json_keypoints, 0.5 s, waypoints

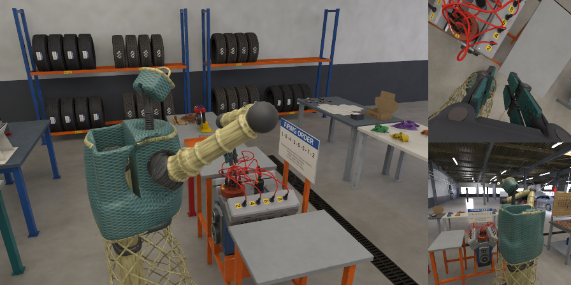R 460 -86 412, 19 1 -98, 10 -100 1, 28. Base. Camera -278 -1453 1128, 39 84 -37, 91 -42 -1
{"arm": {"points": [437.1, -86.9, 529.2, 458.0, -62.0, 411.3, 462.7, -109.9, 411.8]}, "base": [0.0, 0.0, 0.000]}

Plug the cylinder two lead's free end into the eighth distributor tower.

{"done": true}
